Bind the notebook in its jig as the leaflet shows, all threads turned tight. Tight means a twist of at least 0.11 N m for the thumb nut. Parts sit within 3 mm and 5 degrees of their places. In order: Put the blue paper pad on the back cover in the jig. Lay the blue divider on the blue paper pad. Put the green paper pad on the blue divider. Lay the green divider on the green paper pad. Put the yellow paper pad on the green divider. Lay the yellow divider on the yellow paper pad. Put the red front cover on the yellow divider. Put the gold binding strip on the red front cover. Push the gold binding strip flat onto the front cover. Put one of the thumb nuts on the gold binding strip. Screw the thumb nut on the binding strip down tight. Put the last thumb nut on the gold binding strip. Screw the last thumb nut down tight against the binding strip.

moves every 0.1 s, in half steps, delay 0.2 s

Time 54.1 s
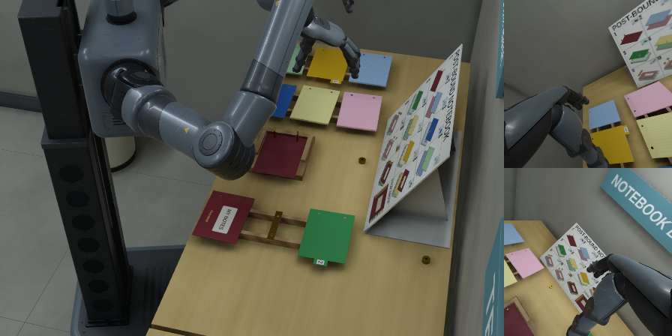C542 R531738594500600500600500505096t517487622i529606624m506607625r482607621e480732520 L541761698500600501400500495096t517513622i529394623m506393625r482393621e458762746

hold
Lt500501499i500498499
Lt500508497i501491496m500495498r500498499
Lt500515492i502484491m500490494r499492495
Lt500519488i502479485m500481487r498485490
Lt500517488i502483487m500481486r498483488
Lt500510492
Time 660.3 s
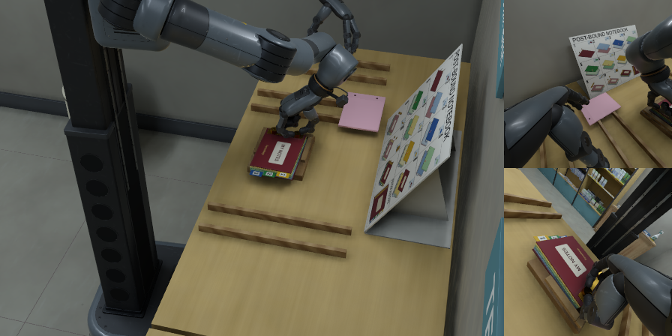C542 R517811626500600500400500507003t515531607i525558608m506544572r487540564e501714568 L544781685475588459410495544096t517512622i529395624m506393625r482393621e454714749

Rt506519490m500500497r500500497
R500502500500504500500i499481487m500500497r500500497
R500502502
Rt508520490m500500497r500501497
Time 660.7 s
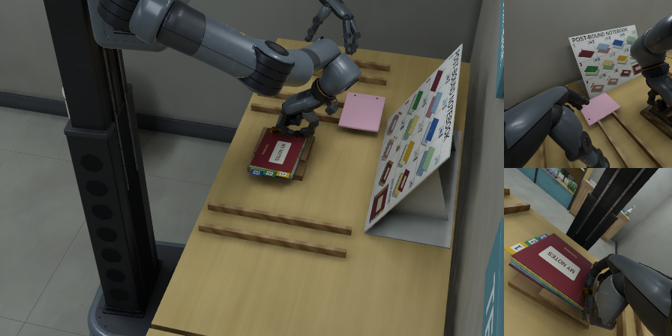C542 R518810626500600501405499530003t513532607i525558609m506544568r487540561e500715562 L544781685475588460410495544096t517512622i529395624m506393625r482393621e454714749

hold
hold
Ri499481486m500501498r500501499
hold
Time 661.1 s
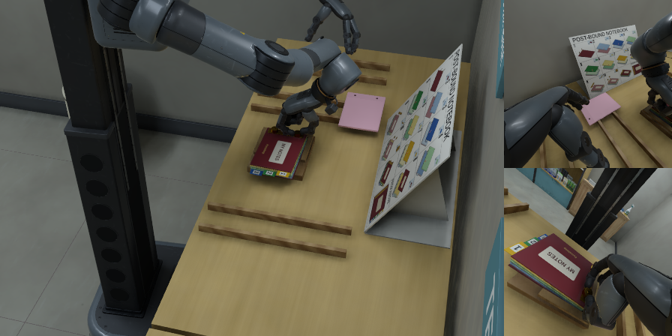C542 R518810626500600500405500531003t513532607i525558609m506544565r487541557e500715562 L544781685475588460410495544096t517512622i529395624m506393625r482393621e454714749

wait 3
Rt509520489r500501500
hold
R500502500500512500500e500494490
R500502500500540500500
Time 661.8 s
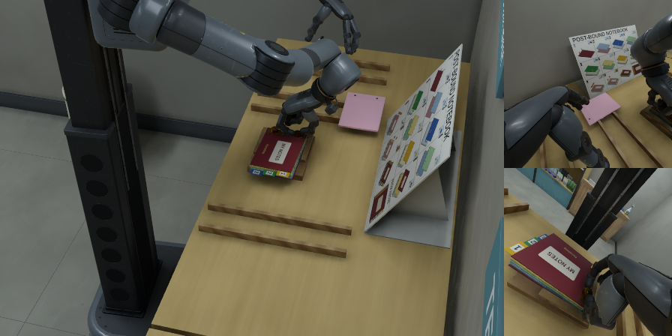C542 R518810626500600500405500531003t513532607i525558609m506545564r486543557e500715562 L544781685475588459410495544096t517512622i529395624m506393625r482393621e454714749

R502502500502548500500
R500502500502528500500
hold
hold
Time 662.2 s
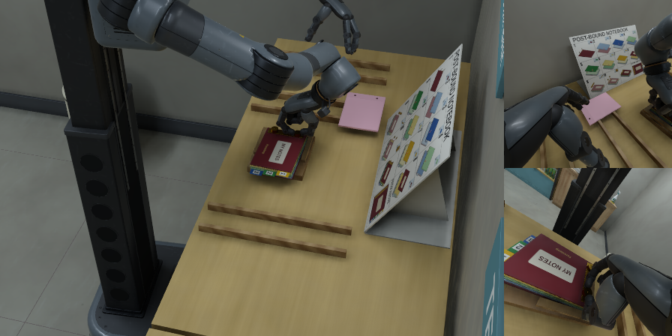C542 R518810626500600500414499551003t514532607i525558609m506545564r486543557e499715556 L544781685475588459410495544096t517512622i529395624m506393625r482393621e454714749

hold
R500502500
hold
hold
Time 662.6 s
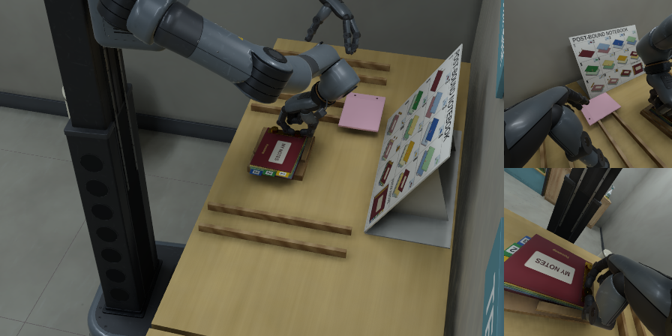C542 R518810626500600500416499554003t514532607i525558609m506545564r486543557e498715555 L544781685475588459410495544096t517512622i529395624m506393625r482393621e454714749

Rt510520489i499480486
hold
hold
hold
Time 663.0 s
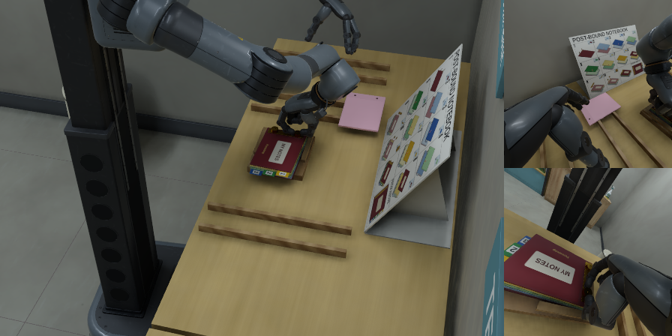C542 R518810626500600501416499554003t514532607i525558609m506545564r486543557e498715555 L544781685475588459410495544096t517512622i529395624m506393625r482393621e454714749

hold
R502502498500538500500e493494468
R502502498500572500500
R502502498502552500500
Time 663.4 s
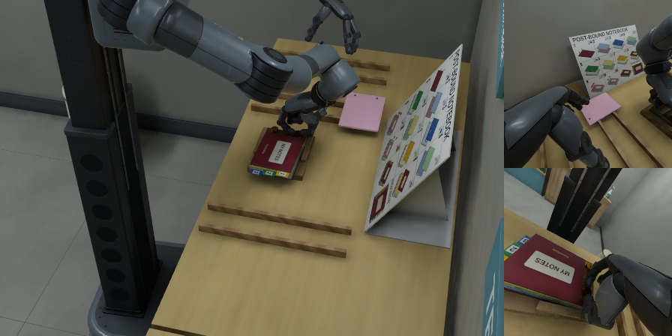C542 R518810626500600501416499554003t516531607i525558609m506545564r486543557e498715555 L544781685475588459410495544096t517512622i529395624m506393625r482393621e454714749

R500502498502520500500
hold
hold
hold
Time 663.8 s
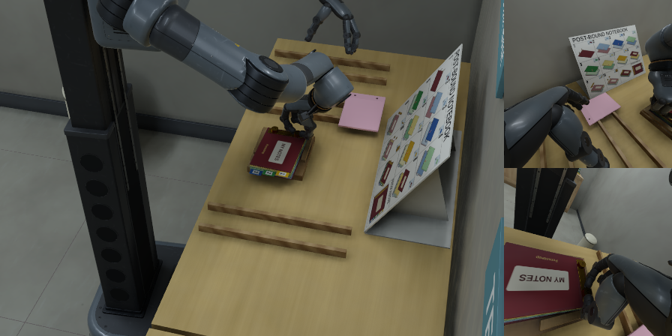C542 R519810626499600501440499580003t516532607i525558609m506545564r486543557e496714547 L544781685475588460410495544096t517512622i529395624m506393625r482393621e454714749

hold
hold
hold
hold
